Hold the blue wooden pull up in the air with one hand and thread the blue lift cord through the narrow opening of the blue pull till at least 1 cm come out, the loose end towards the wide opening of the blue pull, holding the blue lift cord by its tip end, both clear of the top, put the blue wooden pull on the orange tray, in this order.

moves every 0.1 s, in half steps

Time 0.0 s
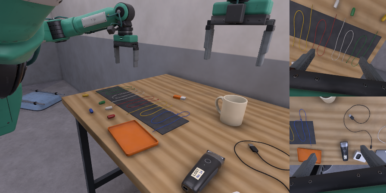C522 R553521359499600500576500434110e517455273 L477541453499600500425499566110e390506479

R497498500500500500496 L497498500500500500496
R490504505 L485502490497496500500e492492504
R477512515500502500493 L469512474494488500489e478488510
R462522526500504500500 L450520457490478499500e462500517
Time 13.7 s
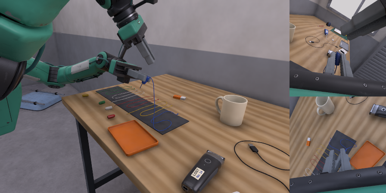C522 R505525386549586513484524404014e517445302 L501540385571513430436470429013e385560466

R495474496498500506500e509512486 L481556463529502519500
R497474497499500507508e505506488 L480556465530502520500
R498476499498500506500e501502490 L480554468530502520500
R500476500498500506506e501502490 L479554472530502520500
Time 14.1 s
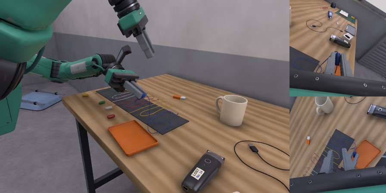C522 R505520386545588512484521404022e518446298 L498552378566537435439476424013e389554467

R501476498499500504500e501504490 L478552476530502520500
R504476498499500504505 L480550480530502520500
R506480500499500504500 L480548483530502520500
R506480502499500504505 L480548486530502520500
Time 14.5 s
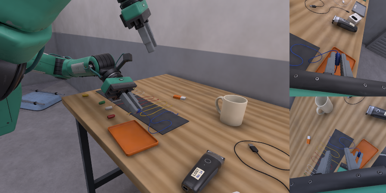C522 R506516386542590511483520404033e518447296 L494563373559559445441485421013e396549466

R504482501499500504500 L481546492530502520500
R504484501499500504503 L480544496530502520500
R504486501 L479542500530502520500
R504488501499500502500 L480540502530502520500
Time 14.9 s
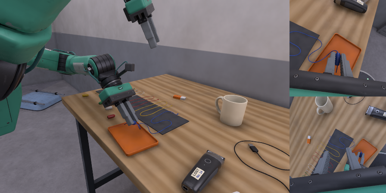C522 R508513386539592511482519403041e518447294 L490573373548578459441493419013e403542464

R503490500499500502500 L481538504527500518500e534464487
R503492500500502503503 L481534507521500515500e525474489
R502492501 L486526507515502510500
R499494502500500500500 L492520504
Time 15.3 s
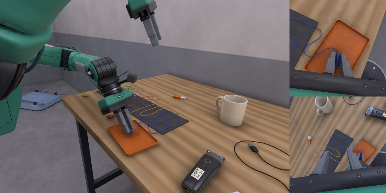C522 R509511386537592510481518404044e518447294 L487580374539588472441500419013e409537462

R497496500 L496512502502500501500
hold
hold
L498498499500500500510
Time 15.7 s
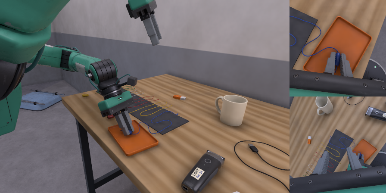C522 R509511386538592510482518403044e518447294 L487582374538588473441500419013e408538462

L498498499500500500506
L498498499500500500510
hold
hold
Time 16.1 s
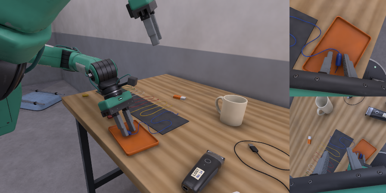C522 R509511386538592510482518403044e518447294 L487582374538588473441500419026e409538462

hold
L497494500498500499506
L493478502
L489460507500500500508
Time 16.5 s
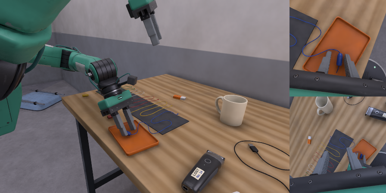C522 R509511386538592510482518403044e518447294 L486580374538588472441500419032e408537462

L485436511
L483422511500500500504
L484428510
L486442507
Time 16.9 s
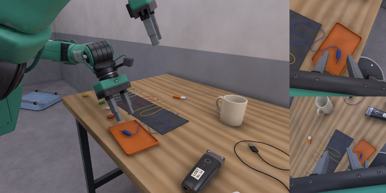C522 R509511386538592510482518403044e518447294 L484566376538588472441500419044e408530465

L492466504
hold
L497498500
hold
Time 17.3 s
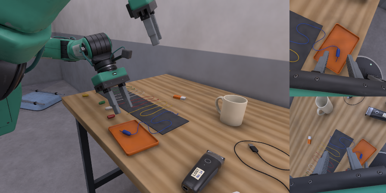C522 R509511386538592510482518403044e518447294 L483562377538588472441500419044e408527466

hold
hold
hold
hold
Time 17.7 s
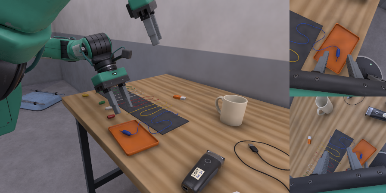C522 R509511386538592510482518403044e518447294 L483562377538588472441500419044e408527466

hold
hold
hold
hold
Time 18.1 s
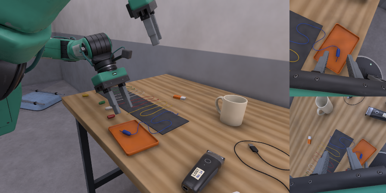C522 R509511386538592510482518403044e518447294 L483562377538588472441500419044e408527466

done
